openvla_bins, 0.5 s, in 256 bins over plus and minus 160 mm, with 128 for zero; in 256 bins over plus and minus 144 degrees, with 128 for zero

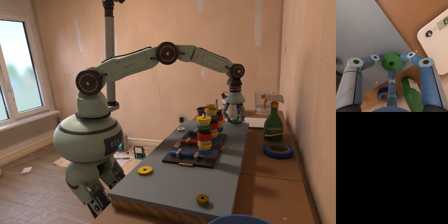R 352 40 1146, 9 96 26, 99 -7 -7, 43, tips 0 -30 146, 26 14 146, -26 15 146. Base. Camera 1196, -8 -96 -25

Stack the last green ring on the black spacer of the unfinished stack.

89 81 70 128 128 128 51 128 128 128 128 128 128 128 128 128 128 128 128
